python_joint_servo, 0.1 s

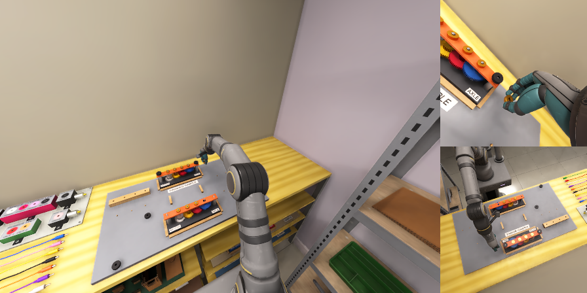R joints 19 35 12 74 0 36 -12, 639 -72 99, 0 0 -100, 100 2 0, 11, tips 12 27 105, 21 50 106, 6 50 105. Torso joints 508. Base. Camera 21 121 625, 76 -35 -55, -42 -91 0
arm.servo_j([0.328, 0.609, 0.216, 1.284, 0.008, 0.623, -0.215])
arm.gripper.move(0.011)
arm.move_thumb(0.012, 0.027, 0.105)
arm.move_index(0.021, 0.050, 0.106)
arm.move_middle(0.006, 0.050, 0.105)
torso.move(0.508)
base.move(0.000, 0.000, 0.000)

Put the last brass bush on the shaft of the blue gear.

arm.servo_j([0.338, 0.486, 0.225, 1.407, 0.023, 0.624, -0.208])
arm.gripper.move(0.000)
arm.move_thumb(0.013, 0.035, 0.103)
arm.move_index(0.019, 0.046, 0.104)
arm.move_middle(0.006, 0.048, 0.104)
